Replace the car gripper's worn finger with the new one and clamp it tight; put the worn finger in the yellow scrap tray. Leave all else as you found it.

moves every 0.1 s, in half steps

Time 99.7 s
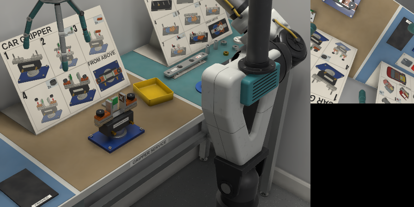C533 R438664559500600500431500428175t500404700i583548700m417548700e520609598

R501498498
R514506503t500506500i495497500m505497500
R531518514t500512500i490494500m510494500
R557532526t500511500i490494500m510494500
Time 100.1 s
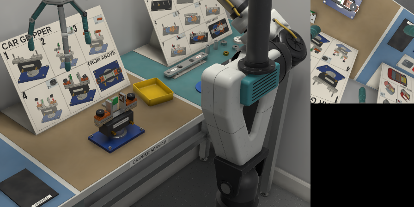C533 R441666560500600500431500428160t500414700i575543700m425543700e521608600

R578544538t500511500i491495500m509495500e558498584
R592552545t500511500i490495500m510495500e570500592
R599556548t500511500i491495500m509495500e574504592
R599558548t500511500i491495500m509495500e574510588
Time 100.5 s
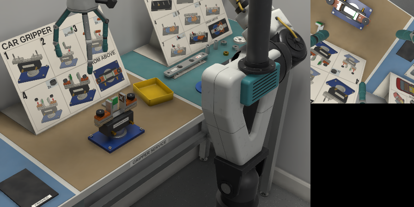C533 R454674567499600500431500428135t500427700i564537700m436537700e532608615

R598558547t500511500i491494500m509494500e576512582
R598558547t500511500i491494500m509494500e576516576
R596558545t500511500i490494500m510494500e576520571
R595558544t500511500i490495500m510495500e577524567
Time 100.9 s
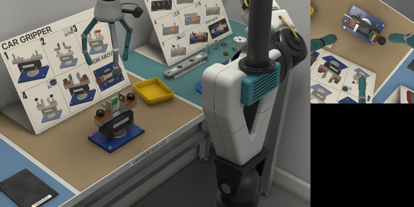C533 R472686577499600500431499428102t500444700i550529700m450529700e545610629

R590554544t500511500i490495500m510495500e577524561
R580546538t500512500i490494500m510494500e568524551
R566538529t500512500i490494500m510494500e557520541
R542526518t500512500i490494500m510494500
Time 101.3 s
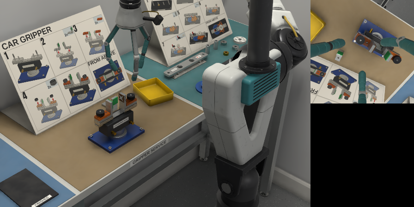C533 R485694584500600500431499428071t500460700i537521700m463521700e557613638

R521512508t500512500i489494500m511494500
Rt500513500i489494500m511494500
R501500496t500513500i489494500m511494500
Rt500513500i489493500m511493500
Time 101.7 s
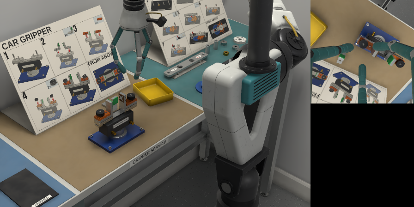C533 R487695585500600500431500428038t500477700i523513700m477513700e560614640

Rt500513500i489493500m511493500
Rt500506500i489493500m511493500
Rt500505500i495497500m505497500
R500496496t500502499i498499499m502499499
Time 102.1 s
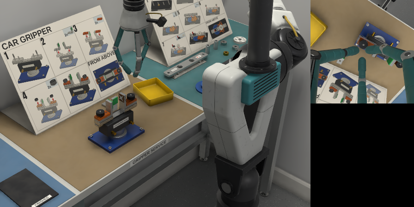C533 R487695585500600500431500428014t500487700i512507700m488507700e560614640

Rt500510497i491495496m509495496
Rt500501500i499500500m501500500
R500496496t500505498i492496497m508496497
Rt500496502i502501502m498501502
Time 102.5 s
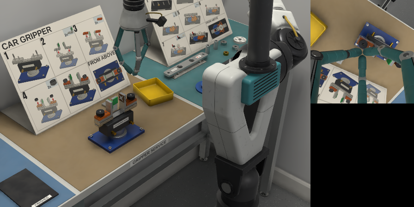C533 R487694585500600500431500428001t500493698i506503697m494503697e560614640

Rt500497501
Ri503502502
R499500497500506500500t500499500
R499506497500530500500
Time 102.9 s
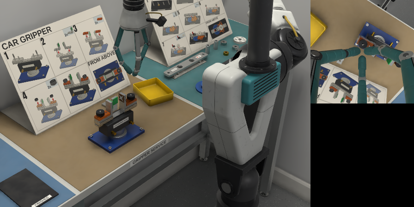C533 R487695585500600500429500429008t500489699i509505700m491505700e559614640

R499512497500562500500e506484489
R499520497500594500500e507472481
R497522497500618500500e507464475
R497526497500630500500e506462472
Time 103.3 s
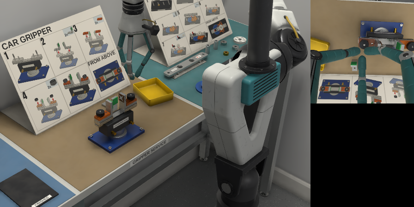C533 R486698585500600500403500476008t500489699i509505700m491505700e560610637

R496526499500634500500e504460467
R496528499500634500500e503458465
R496526499502636501500e500456460
R496526499502636501500e499456457
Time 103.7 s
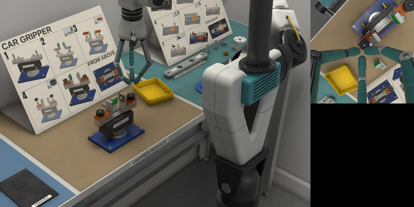C533 R486702585500600500410500544008t500489699i509505700m491505700e560602630

R496526499502636501500e497456452
R496528499500634500500e494456449
R496528499500634500500e492454441
R496526499500632500500e488462446
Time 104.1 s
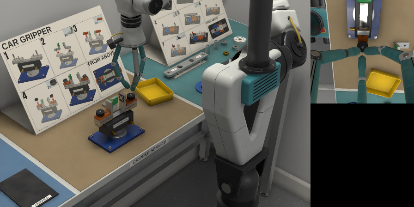C533 R485708585501600500477500597008t500489699i509505700m491505700e559595621

R496524499502626501500e488478463
R496520499502606501500
R498516499502582501500
R499508497499548502500
